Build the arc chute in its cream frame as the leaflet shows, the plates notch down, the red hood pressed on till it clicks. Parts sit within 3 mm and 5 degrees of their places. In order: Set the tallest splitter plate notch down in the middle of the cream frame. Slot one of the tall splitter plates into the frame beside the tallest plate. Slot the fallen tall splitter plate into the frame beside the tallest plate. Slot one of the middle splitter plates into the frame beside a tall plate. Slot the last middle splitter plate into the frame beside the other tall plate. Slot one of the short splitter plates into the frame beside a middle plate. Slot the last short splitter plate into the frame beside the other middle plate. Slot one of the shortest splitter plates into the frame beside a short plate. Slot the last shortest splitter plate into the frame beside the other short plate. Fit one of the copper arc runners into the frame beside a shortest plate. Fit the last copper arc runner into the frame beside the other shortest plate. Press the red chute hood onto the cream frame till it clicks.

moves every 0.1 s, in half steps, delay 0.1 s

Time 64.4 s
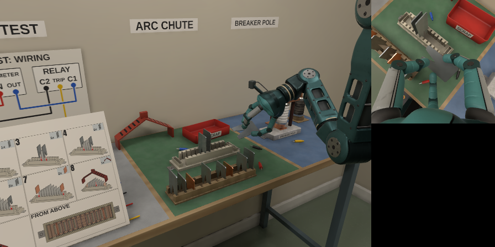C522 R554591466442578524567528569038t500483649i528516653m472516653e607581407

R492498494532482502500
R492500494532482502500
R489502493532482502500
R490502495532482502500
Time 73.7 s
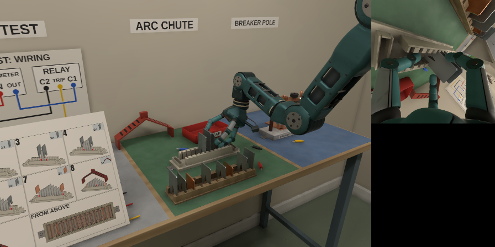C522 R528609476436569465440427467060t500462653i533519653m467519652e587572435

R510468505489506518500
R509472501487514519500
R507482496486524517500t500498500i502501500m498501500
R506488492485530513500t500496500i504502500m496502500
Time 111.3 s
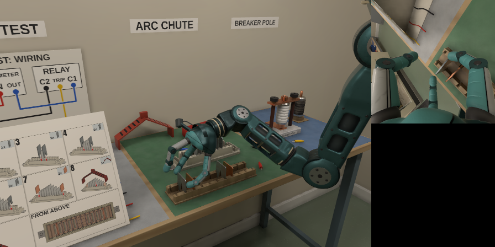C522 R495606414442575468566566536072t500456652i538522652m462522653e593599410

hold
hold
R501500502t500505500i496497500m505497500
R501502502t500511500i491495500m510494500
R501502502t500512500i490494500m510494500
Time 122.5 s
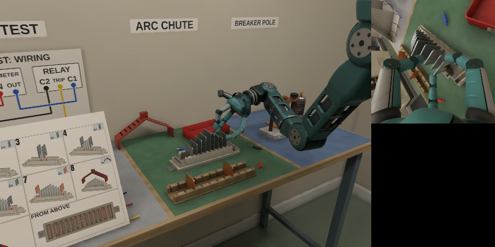C522 R533601478439572466563570535052t500469651i532518652m469518652e596590443

R500514500i498499500
R500510500t500499500m502499499
R500506500i497498499
hold
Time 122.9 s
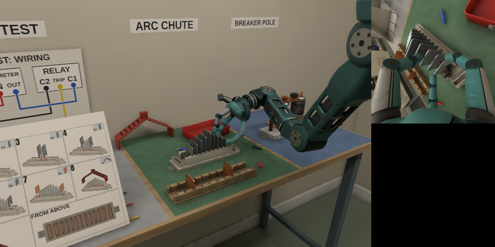C522 R533605478439572466563570535056t500465652i532519653m468519653e596590442

Rm502499499
Ri496498499
Rt500496500i499499499m500500499
Rt500495500i501501499m497501500
Ri502501499m497502500
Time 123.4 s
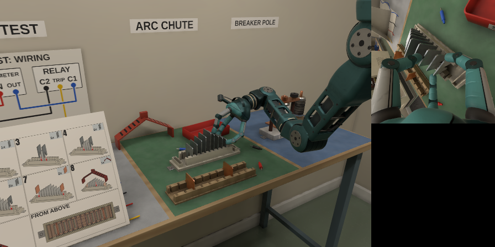C522 R532605478439572466563570535058t500463652i532519653m468519652e596590442

hold
R502498499t500498500i503502500m497502500
R500488500t500495500i505503500m496502500
R499474496t500496500
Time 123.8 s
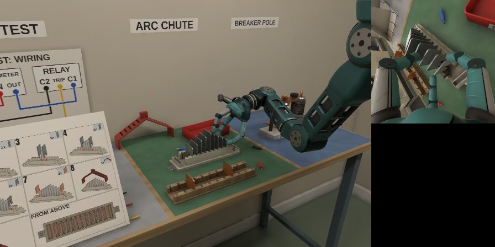C522 R533605478440572466563570535065t500459652i535520652m465520652e596590442

R491454484
R480442464
R469442441
R461450422499500498500
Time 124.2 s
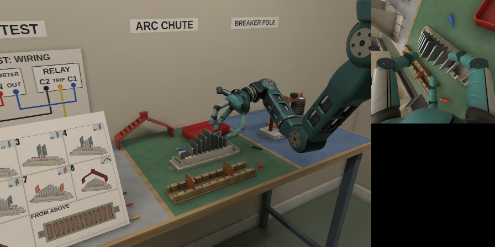C522 R530595473440572466563569535071t500456652i538522652m462522652e595591441

R455462411501500497500
R452474408503500497500
R452492406503500495500
R454504406
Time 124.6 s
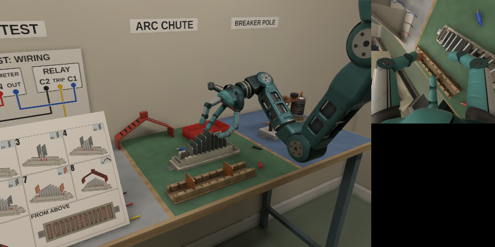C522 R520588455442574467565567536071t500456652i539522652m462522652e592594433

R454516406501500497500
R454526408503500497500
R455534409503500495500
R454538414
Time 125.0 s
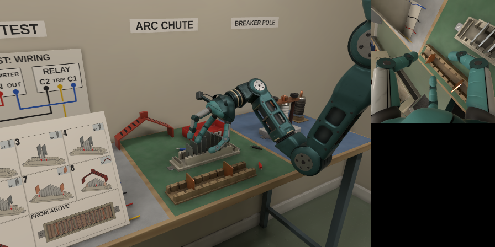C522 R510592435444577469567564537072t500456652i539522652m462522652e591597422

R459544423
R466550433500500500500
R477552453
R485548473
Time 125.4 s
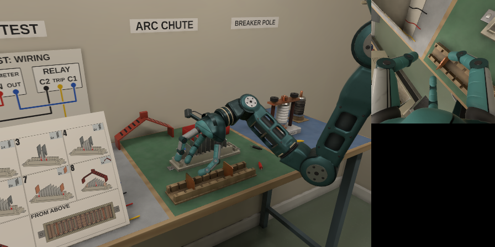C522 R502602419445578469568563538072t500456652i539522652m462522652e593599412

R494536489
R499524498
R501512502
hold
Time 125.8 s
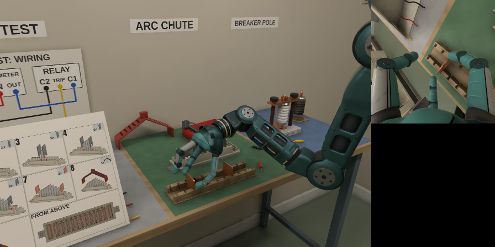C522 R501609417445578469568563537072t500456652i539522652m462522652e596600409

hold
R498500501t500503500i498499500m502499500
R499502503t500508500i493496500m507496500
Rt500512500i490494500m510494500
Rt500507500i490494500
Rt500502499i497498499m503499499
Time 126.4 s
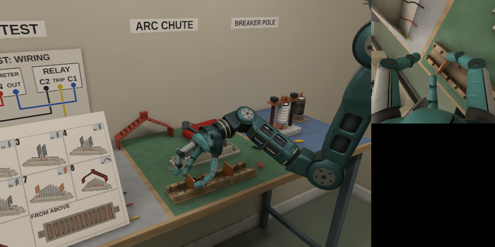C522 R501609417445578469568563537059t500463652i534519652m468519652e596600409

Rt500502499i494497498m505497498
Rt500505498i491495497m509495497
R500498500m509495497
R500488500
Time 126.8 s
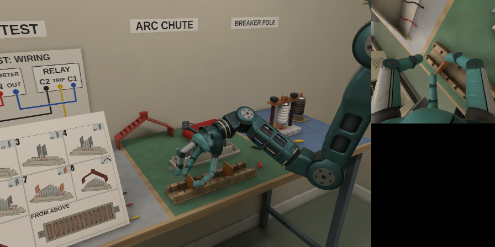C522 R501609418445578469568563537053t500468651i532518652m469518652e596600409

R501474502
R500454506
R498442520
R494444548
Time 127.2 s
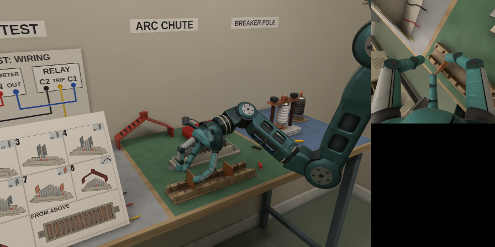C522 R501604418445578469568563537051t500471650i532518652m470517652e594600411

R491458578
R489478598
R489496604
R491508599
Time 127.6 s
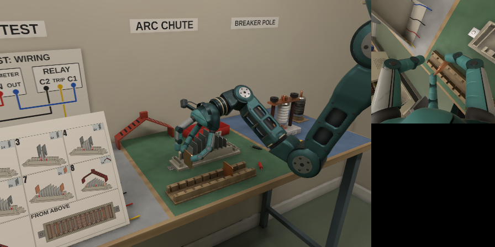C522 R499595432445578469568563537051t500471650i532518652m470517652e586596421

R493514592
R493516578
R494512561
R496508541
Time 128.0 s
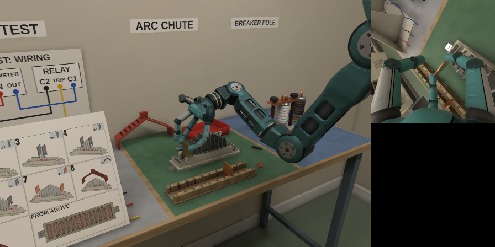C522 R498598452445577469568563537051t500471650i532518652m470517652e581591432

R497506524
R499502511
hold
hold
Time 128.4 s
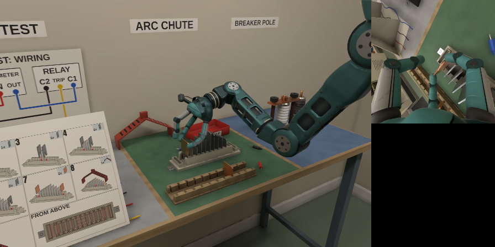C522 R497599458445578469568563537051t500471650i532518652m470517652e580590435

hold
hold
hold
hold
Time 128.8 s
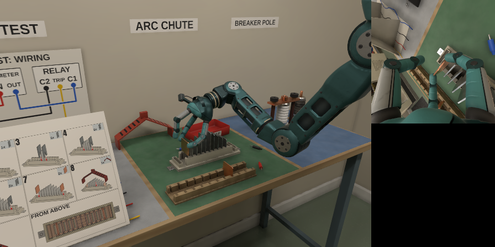C522 R497599458445578469568563537051t500471650i532518652m470517652e580590435

hold
R500504500
R499508503
R499512503
R500516500
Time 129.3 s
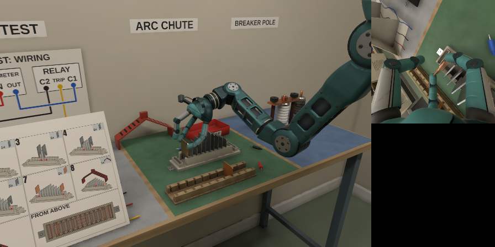C522 R497600458445578469568563537051t500471650i532518652m470517652e580590435

R502522499
R500524500
R500524500
R499520498
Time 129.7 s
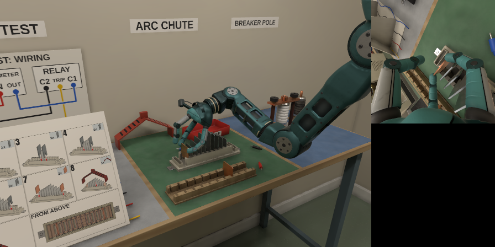C522 R497605458445578469568563537051t500471650i532518652m470517652e581590434

R499514498
R500510500
hold
hold
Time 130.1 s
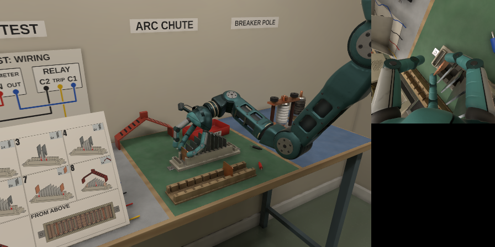C522 R497608458445578469568563537051t500471650i532518652m470517652e581591434

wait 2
Rt500499500m507496498
Rt500496501i495497499m503498499
Rt500491502i501500500m498501500
Rt500490502i503502501m495503501
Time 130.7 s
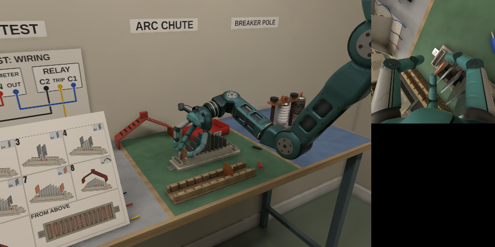C522 R497608458445578469568563537053t500469651i532519652m469518652e581591434

hold
hold
R500496500t500496500i503502500m496502500
R500488500t500495500i504502500m496502500
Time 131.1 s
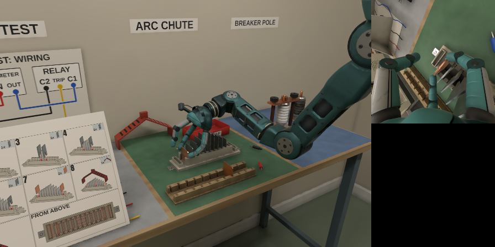C522 R497608458445578469568563537064t500460652i535520653m465520652e581591434

R503474497t500496500
R512454490
R528446481
R550452465499500503500
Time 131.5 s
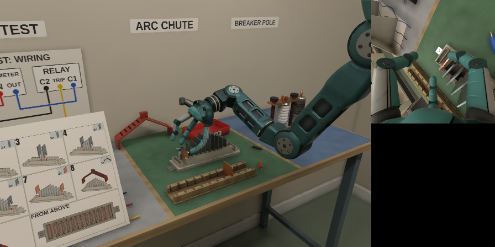C522 R498600457445578469568563537072t500456652i538522653m462522652e581591434

R569468451497500505500
R579484446495500506500
R584500446495500506500
R584516446495498506500
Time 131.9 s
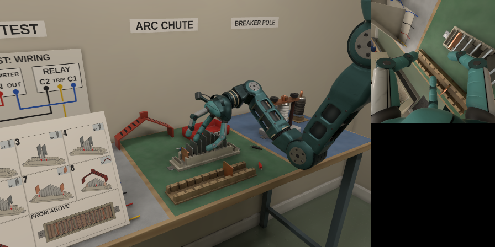C522 R513595447442575468566566536072t500456652i538522653m462522652e589595427

R578528448
R569536453
R554542464498500501500
R533546477
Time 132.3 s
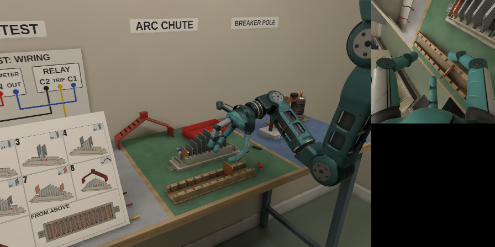C522 R528600437440573467564568535072t500456652i538522653m462522652e602600412

R517542488
R507530496
R502518499
hold
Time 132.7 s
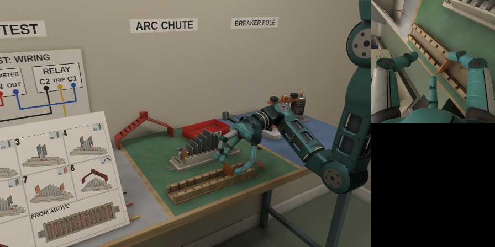C522 R532608434440573467564568535072t500456652i538522653m462522652e606601405

R498502501
hold
hold
R501502502t500504500i496498500m504498500
R501504502t500510500i491495500m509495500
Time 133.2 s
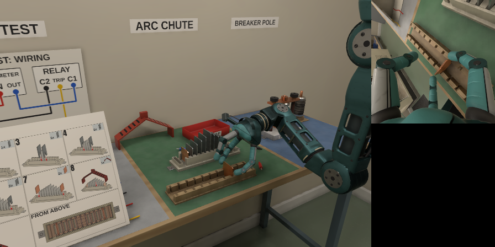C522 R532609434440573467564568535072t500456652i538522653m462522652e606601405

Rt500512500i489494500m510494500
Rt500503499i496498499m503498499
Rt500503499i493496498m506497498
Rt500505498i489494496m510494497
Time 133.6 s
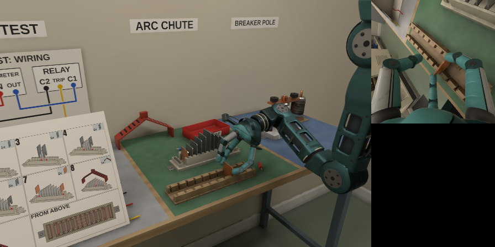C522 R532609435440573467564568535056t500465652i532519653m468518652e606601405

Rm510494497
R500498500
R500488500
R500474500
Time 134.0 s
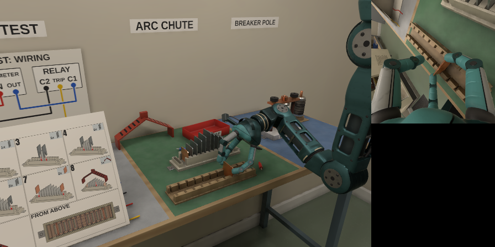C522 R532609435440573467564568535051t500471650i531518652m469518652e606601405

R501456504
R504444513
R513444542
R524456568
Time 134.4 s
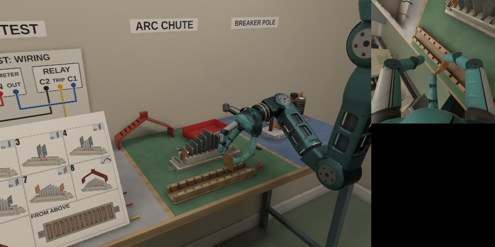C522 R532599437440573467564568535051t500471650i531518652m469518652e604601409

R533472586
R537484591
R533496597
R522506598
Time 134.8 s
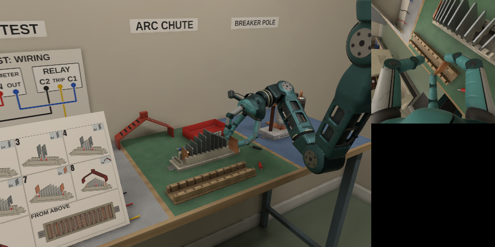C522 R539594455440573466564569535051t500471650i531518652m469518652e601598423

R504514593
R488516583
R479516567
R478514551502500499500
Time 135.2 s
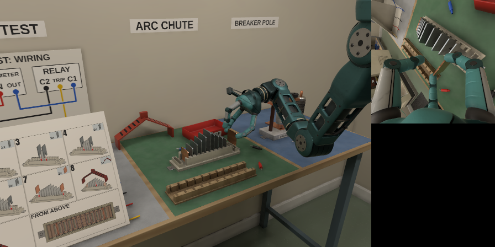C522 R540597473440573466564569535051t500471650i531518652m469518652e599593438

R483510533
R489506518
R494502508
R499500503
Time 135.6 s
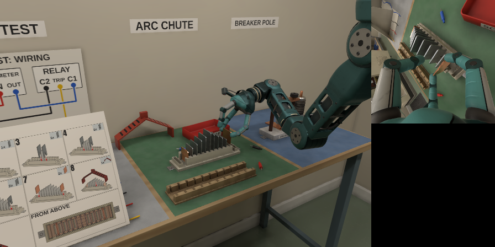C522 R537599480440573466564568535051t500471650i531518652m469518652e597589444

hold
hold
hold
hold
hold
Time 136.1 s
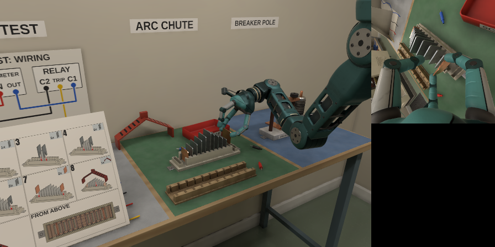C522 R537599480440573467564568535051t500471650i531518652m469518652e597589444

hold
R500502500
R499508503
R501512502
R500516500
R500520500t500498501i492495498m507496498
